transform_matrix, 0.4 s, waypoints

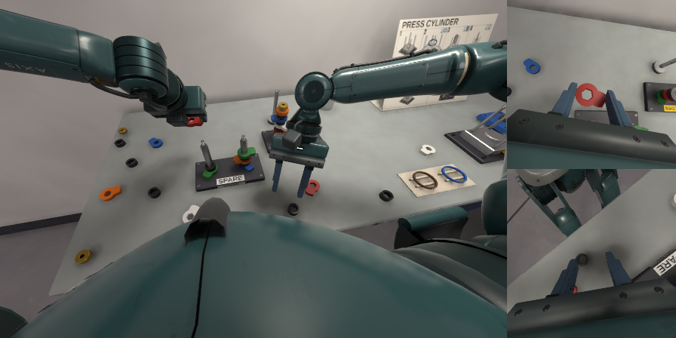R 282 -134 79, -45 23 -86, 45 90 0, 49. L 500 68 150, 58 -9 -81, -15 -99 1, 49. Base. Head -11 53. Camera 102 -15 426, 58 -12 -80, -20 -98 0
right matrix: -0.775 0.445 -0.449 0.282 0.384 0.896 0.225 -0.134 0.503 0.002 -0.864 0.079; gripper: 0.049
left matrix: 0.803 -0.149 0.578 0.500 -0.118 -0.989 -0.091 0.068 0.585 0.005 -0.811 0.150; gripper: 0.049
base: 0.000 0.000 0.000
head: -0.199 0.932

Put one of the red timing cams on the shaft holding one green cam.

right matrix: -0.768 0.346 -0.539 0.254 0.283 0.938 0.199 -0.151 0.574 0.001 -0.819 0.045
left matrix: 0.806 0.143 0.575 0.423 0.121 -0.990 0.077 0.043 0.580 0.008 -0.815 0.168; gripper: 0.040
head: -0.201 0.929
